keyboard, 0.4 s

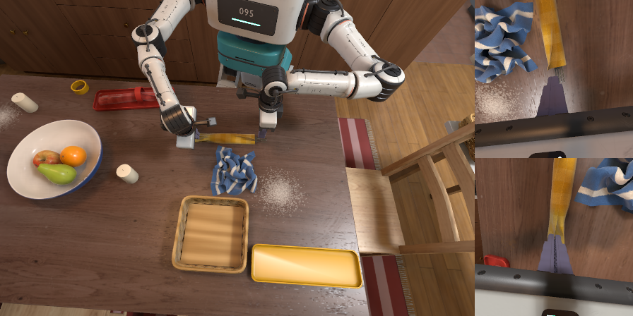R -144 715 429, 2 93 37, -5 37 -93, 2. L 101 686 420, -1 100 -1, 6 1 100, 0. Base. Camera 754, 2 90 43, 100 -2 0

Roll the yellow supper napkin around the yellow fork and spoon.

L> d46 f17 w8
